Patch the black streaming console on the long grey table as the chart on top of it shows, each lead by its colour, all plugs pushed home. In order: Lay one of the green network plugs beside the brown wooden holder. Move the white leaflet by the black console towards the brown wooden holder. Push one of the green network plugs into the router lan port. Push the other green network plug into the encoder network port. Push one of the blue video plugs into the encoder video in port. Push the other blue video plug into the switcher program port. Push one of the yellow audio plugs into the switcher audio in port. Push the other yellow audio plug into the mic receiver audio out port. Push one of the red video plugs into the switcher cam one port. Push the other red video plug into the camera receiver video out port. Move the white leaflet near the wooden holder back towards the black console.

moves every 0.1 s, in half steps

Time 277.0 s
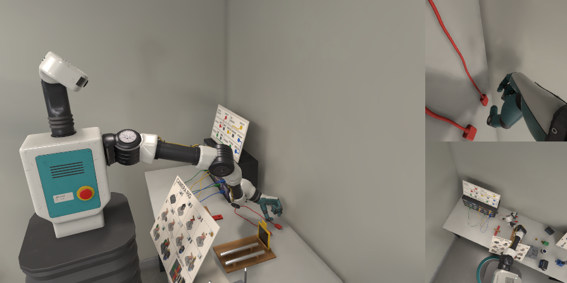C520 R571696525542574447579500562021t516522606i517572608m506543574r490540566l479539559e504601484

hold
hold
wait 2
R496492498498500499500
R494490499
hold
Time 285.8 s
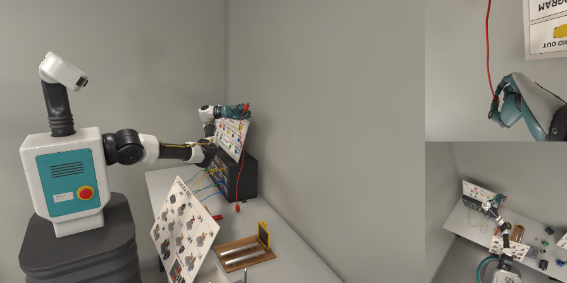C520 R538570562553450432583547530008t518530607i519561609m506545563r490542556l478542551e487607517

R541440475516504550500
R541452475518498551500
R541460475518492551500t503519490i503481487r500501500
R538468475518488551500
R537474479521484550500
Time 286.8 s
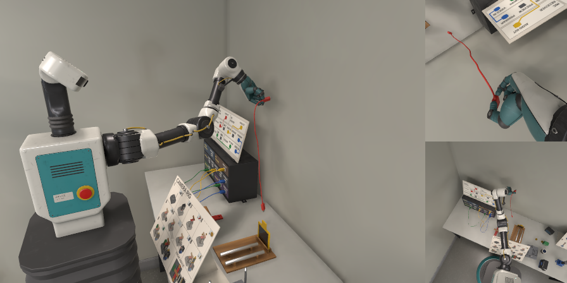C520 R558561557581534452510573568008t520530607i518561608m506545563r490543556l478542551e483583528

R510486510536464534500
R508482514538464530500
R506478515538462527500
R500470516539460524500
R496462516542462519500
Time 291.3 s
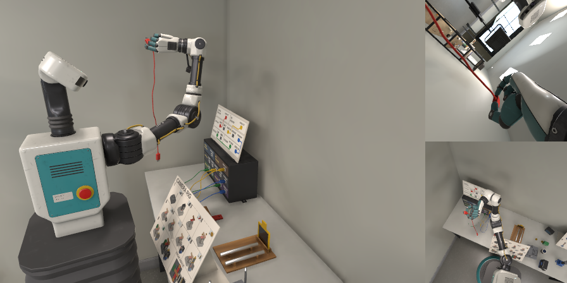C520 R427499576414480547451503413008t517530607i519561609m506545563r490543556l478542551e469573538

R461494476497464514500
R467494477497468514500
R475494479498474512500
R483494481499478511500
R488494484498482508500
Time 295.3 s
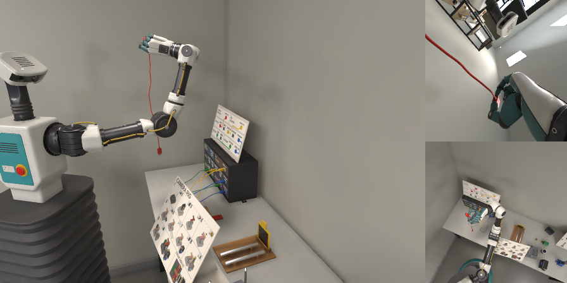C520 R427498571440468574423495436008t518530607i519561609m506545563r490543556l478542551e447577522

B557546412
B555545414
B554545415
B552543418
B549541422
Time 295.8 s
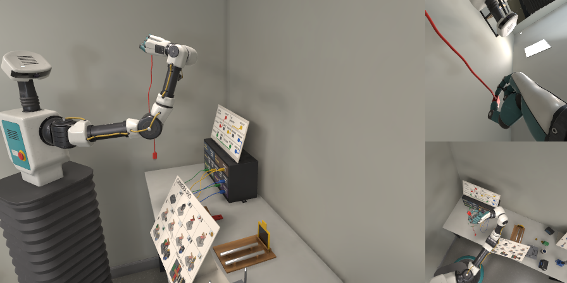C520 R431498571465469588408495462008t518530607i519561609m506545563r490543556l478542551e435577518

B546539427
B544538431
B541535435
B536531442
B531527449
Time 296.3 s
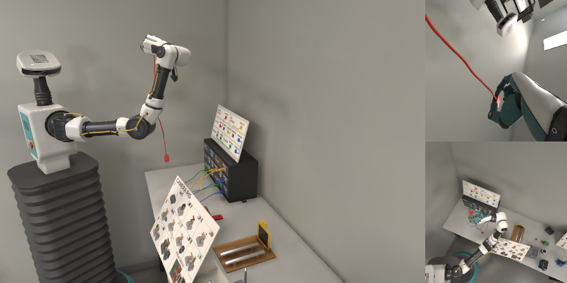C520 R434498570487469594401495484008t518530607i519561609m506545563r490543556l478542551e425577518

B527524456
B523521463
B518516471
B513512479
B507507487
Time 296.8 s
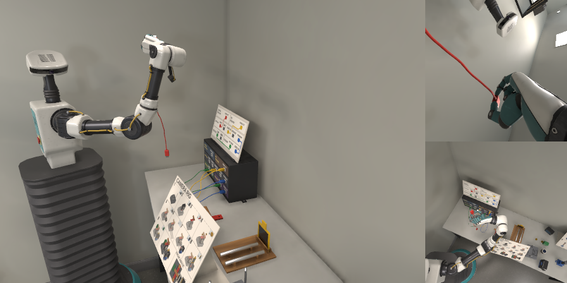C520 R436498569497469595400495495008t518530607i519561609m506545563r490543556l478542551e420577518

hold
hold
hold
hold
hold
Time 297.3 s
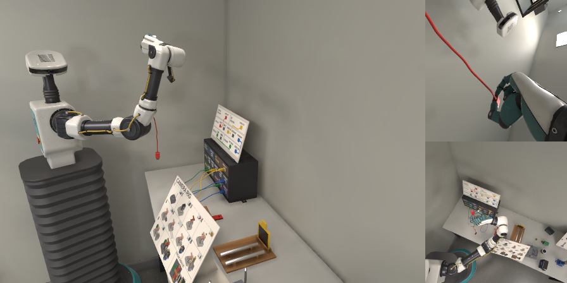C520 R436498568498468595400495496008t518530607i519561609m506545563r490543556l478542551e420577518

hold
hold
hold
hold
hold
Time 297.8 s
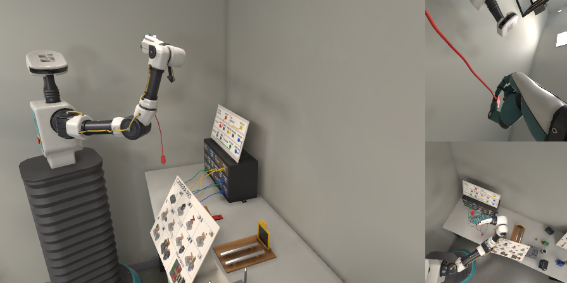C520 R436498568498468595400495496008t518530607i519561609m506545563r490543556l478542551e420577518

hold
R495496503
hold
hold
R496502502
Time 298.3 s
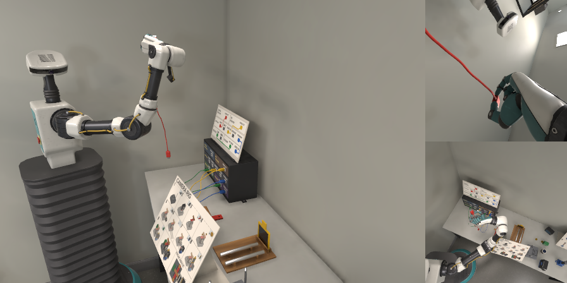C520 R435498568498468595400495496008t518530607i519561609m506545563r490543556l478542551e420577518

R496512502e500514497
R497526500e500528497
R497542503e500544497
R497550503e500550492
R497546503e500548494
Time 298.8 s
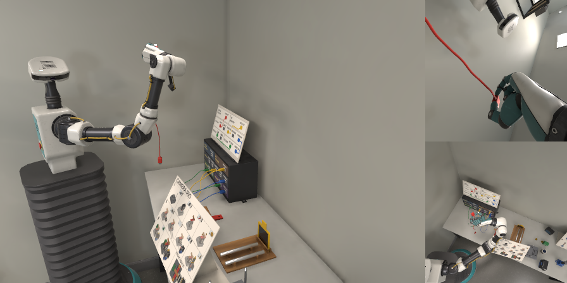C520 R436509569498469595400495496008t518530607i519561609m506545563r490543556l478542551e420585517

R496544502e500546494
R496540502e501544499
R496540502e501544499
R497542503e503546497
R496540502e501544496
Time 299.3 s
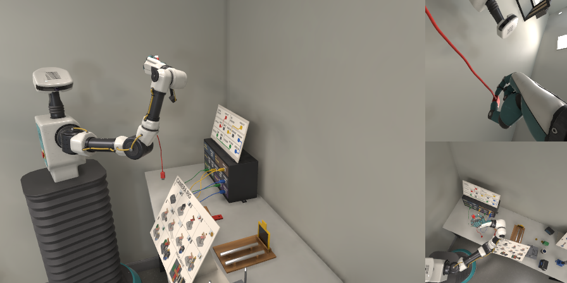C520 R436520569498469595400495496008t518530607i519561609m506545563r490543556l478542551e420598517

R497536500e503542497
R496536502e504542498
R496538502e503544497
R494538500e503544497
R493532499e504540501
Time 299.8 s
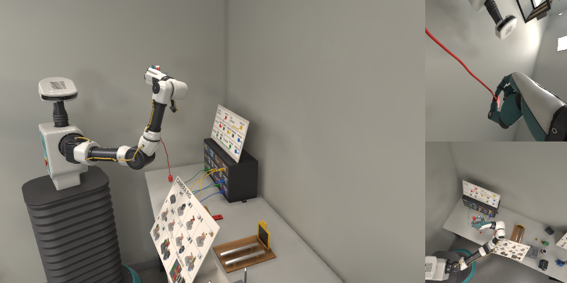C520 R436531569498469595400495496008t518530607i519561609m506545563r490543556l478542551e421609517

R493522499e506530505
hold
R493496502
hold
hold
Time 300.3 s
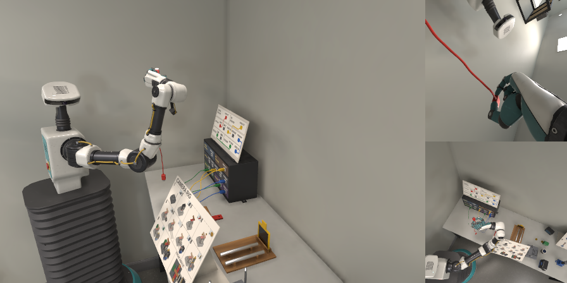C520 R435532569498468595400495496008t518530607i519561609m506545563r490543556l478542551e422612518

hold
hold
hold
hold
hold
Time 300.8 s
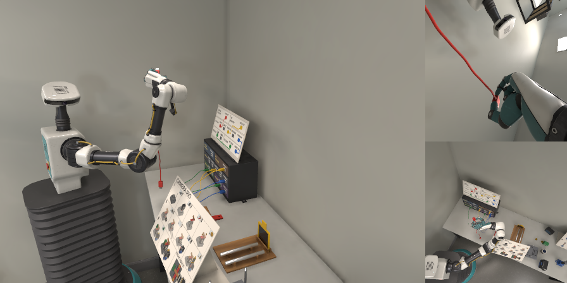C520 R436533569498468595400495496008t518530607i519561609m506545563r490543556l478542551e422613518

E503500
E519500
E547499
E582497
E614496
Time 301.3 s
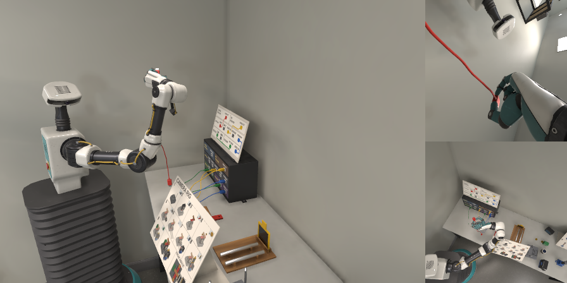C520 R435533569498468595400495496008t518530607i519561609m506545563r490543556l478542551e422613518

E638495
R496498500 E651495
E652495
E641496
E617496
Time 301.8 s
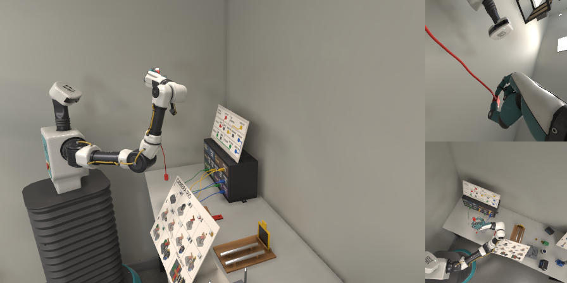C520 R435533569498468595400495496008t518530607i519561609m506545563r490543556l478542551e422613518

E585497
E550498
hold
hold
hold
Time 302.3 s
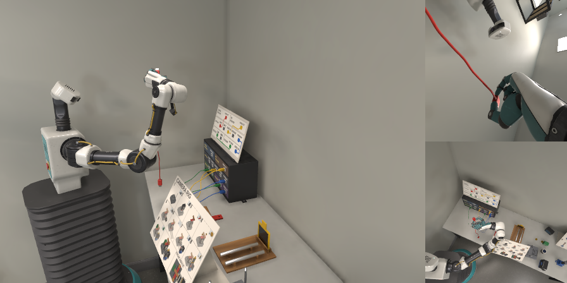C520 R435533569498468595400495496008t518530607i519561609m506545563r490543556l478542551e422613518

hold
hold
hold
hold
hold
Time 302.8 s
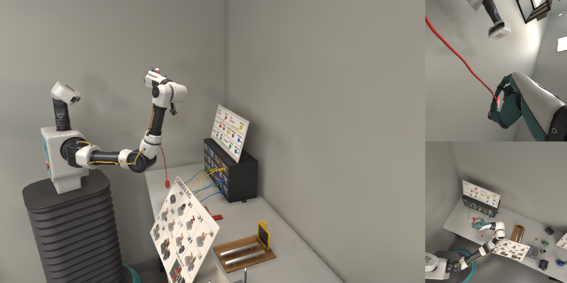C520 R435533569498468595400495496008t518530607i519561609m506545563r490543556l478542551e422613518

hold
hold
hold
hold
hold
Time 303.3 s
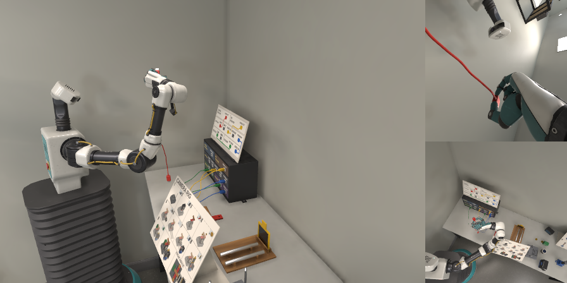C520 R435533569498468595400495496008t518530607i519561609m506545563r490543556l478542551e422613518

R497498501
R500498504
R504500506499500502500t503519490
R505502508
R507504509497500501500
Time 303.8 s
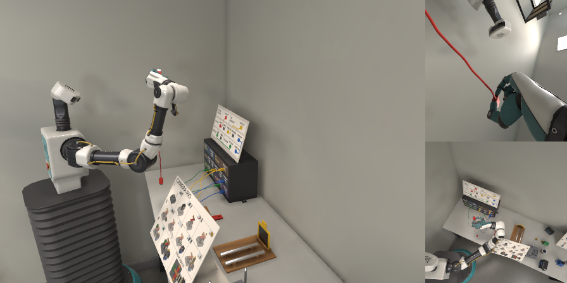C520 R437534570498469595400494496008t520530607i519561608m506545563r490543556l478542551e422613519

R507504509497500501500
R507502509
R505502508499500502500
R505502508
R507504509497500501500
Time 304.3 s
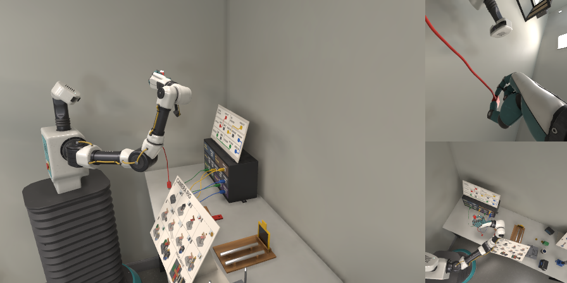C520 R440535572498470595400492496008t520530607i519561608m506545563r490543556l478542551e423613520

R507504509497500501500
R505502508
R505504508499500502500
R505504508
R504502508497500501500
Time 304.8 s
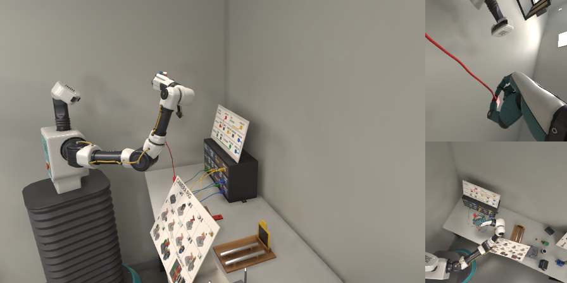C520 R443537574499471596401491496008t520530607i519561608m506545563r490543556l478542551e423613522

R502500505
R499498504
hold
hold
hold
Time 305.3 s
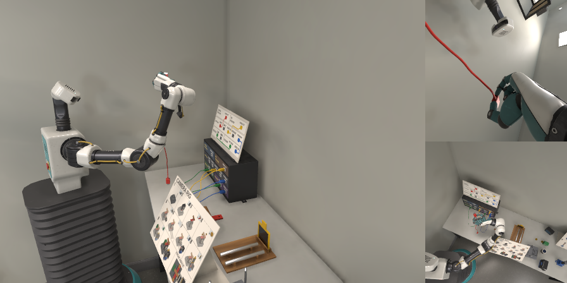C520 R443538574499472596401490496008t520530607i519561608m506545563r490543556l478542551e423613523

hold
hold
hold
hold
hold
